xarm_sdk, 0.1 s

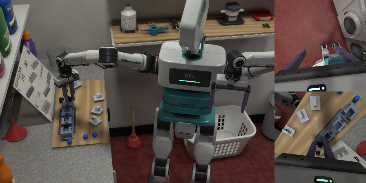R 179 -638 100, 0 0 -100, 77 -63 0, 27. L 325 181 282, 0 0 -100, 0 -100 0, 128. Base. Camera 1597 22 1312, -78 -15 -61, -19 98 -1
right.set_servo_cartesian([179.3, -638.2, 99.9, -179.9, 0.2, 50.7])
right.set_gripper_position(178)
left.set_servo_cartesian([325.5, 180.8, 281.8, 179.9, 0.0, 0.0])
left.set_gripper_position(850)
base.move(0.0, 0.0, 0.0)

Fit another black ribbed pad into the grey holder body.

right.set_servo_cartesian([184.3, -649.5, 94.8, -179.9, 0.2, 34.7])
right.set_gripper_position(0)
left.set_servo_cartesian([325.5, 180.6, 281.8, 180.0, 0.0, 0.0])
